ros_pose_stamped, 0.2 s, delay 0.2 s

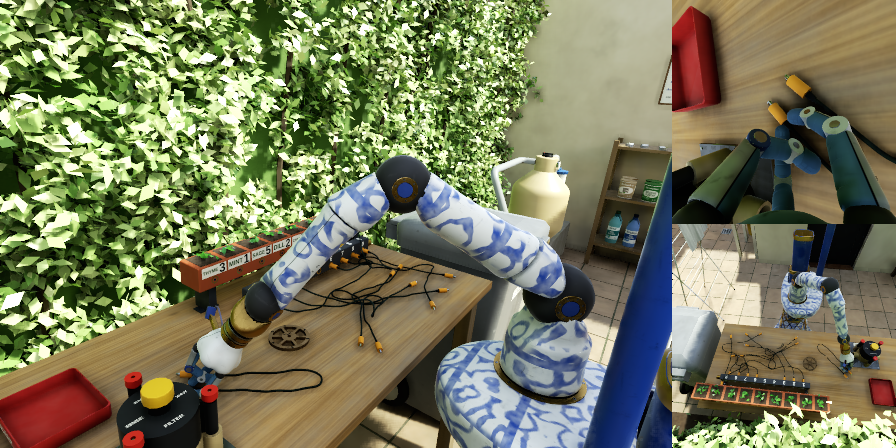R 612 381 15, 50 36 -79, -55 -58 -61, 21, tips 0 29 102, 13 6 146, -11 4 145. Base. Camera -19 768 602, 56 -76 -32, -79 -61 4
pose: {position: {x: 0.6116, y: 0.3813, z: 0.0152}, orientation: {x: -0.871, y: 0.368, z: -0.170, w: 0.276}}
gripper: {position: 0.0206}
thumb: {thumb_x: 0.0000, thumb_y: 0.0289, thumb_z: 0.1022}
index: {index_x: 0.0130, index_y: 0.0055, index_z: 0.1456}
middle: {middle_x: -0.0112, middle_y: 0.0041, middle_z: 0.1448}
base: {forward: 0.0000, left: 0.0000, turn_left: 0.000}

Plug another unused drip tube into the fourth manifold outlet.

pose: {position: {x: 0.6122, y: 0.3809, z: 0.0119}, orientation: {x: -0.872, y: 0.368, z: -0.171, w: 0.273}}
gripper: {position: 0.0399}
thumb: {thumb_x: 0.0000, thumb_y: 0.0288, thumb_z: 0.1021}
index: {index_x: 0.0151, index_y: 0.0167, index_z: 0.1493}
middle: {middle_x: -0.0234, middle_y: 0.0259, middle_z: 0.1515}
base: {forward: -0.0001, left: 0.0001, turn_left: 0.000}
